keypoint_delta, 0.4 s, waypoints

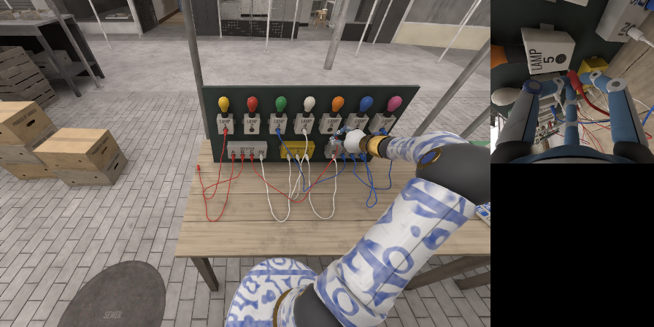R 390 507 646, -27 48 83, -24 80 -55, 12, tips 0 -12 145, 19 11 145, -8 3 145. Base. Head 0 46. Camera 773, 0 72 70, 100 0 0

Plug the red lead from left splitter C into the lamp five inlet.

R502499508493511492499491505t500500500i497498499m503500499 E499500
